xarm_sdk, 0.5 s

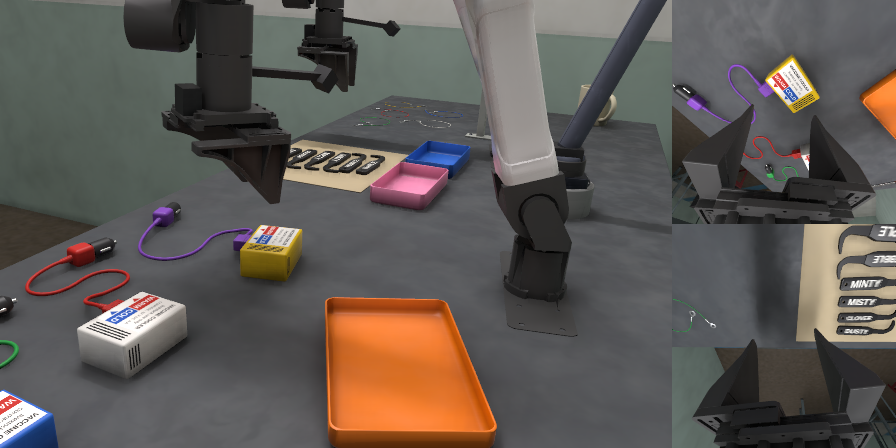R 398 -298 127, 0 -1 -100, 0 100 -1, 75. L 382 325 103, 4 -1 -100, -67 74 -3, 75. Camera 167 963 319, 18 -91 -37, -98 -21 4
right.set_servo_cartesian([398.5, -298.0, 127.3, -179.5, -0.2, -179.8])
right.set_gripper_position(850)
left.set_servo_cartesian([382.1, 325.4, 102.7, -178.2, 1.5, -137.8])
left.set_gripper_position(850)

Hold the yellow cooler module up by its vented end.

left.set_servo_cartesian([374.3, 339.5, 90.8, -178.7, 0.8, -117.5])
